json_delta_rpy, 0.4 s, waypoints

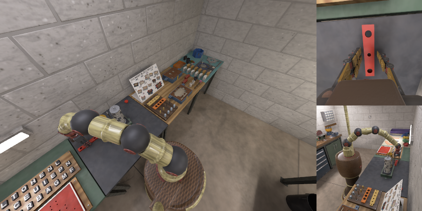R 707 292 26, -1 0 -100, 100 -3 -1, 49. Base. Camera 31 139 960, 39 -48 -79, -77 -64 1

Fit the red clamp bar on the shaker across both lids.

{"arm": {"position": {"x": -0.7, "y": -0.5, "z": -1.8}, "rotation": {"roll": 0.2, "pitch": -0.3, "yaw": 0.0}, "grip": 0.13}, "base": {"forward": -0.1, "left": 0.0, "turn_left": 0.0}}
